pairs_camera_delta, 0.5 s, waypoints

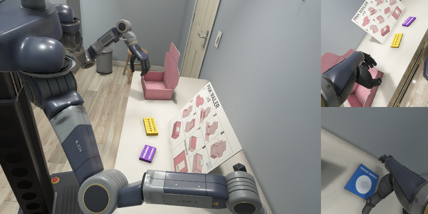R 248 363 539, -16 81 57, 97 22 -5, 96, tips 15 -36 106, 21 130 107, 4 131 108, -13 131 105, -30 122 87. L -124 -193 1093, -15 81 57, -87 -38 32, 44, tips 15 -17 125, 21 -76 126, 4 -76 125, -13 -77 121, -27 -79 110. Base. Camera 660, 15 -81 -56

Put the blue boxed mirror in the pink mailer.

R: position x=+0 y=+58 z=+36 rotation rx=-0.6 ry=+1.5 rz=+0.4 thumb thumb_x=+0 thumb_y=+0 thumb_z=+0 index index_x=+0 index_y=+0 index_z=+0 ring ring_x=+0 ring_y=+0 ring_z=+0 little little_x=-1 little_y=+2 little_z=-3 | L: position x=+0 y=+0 z=+0 grip=+1 thumb thumb_x=+0 thumb_y=+0 thumb_z=+0 index index_x=-1 index_y=+0 index_z=+0 middle middle_x=+0 middle_y=+0 middle_z=+0 ring ring_x=+0 ring_y=+0 ring_z=+0 little little_x=+0 little_y=+0 little_z=+0 | base forward=+0 left=+0 turn_left=+0.0
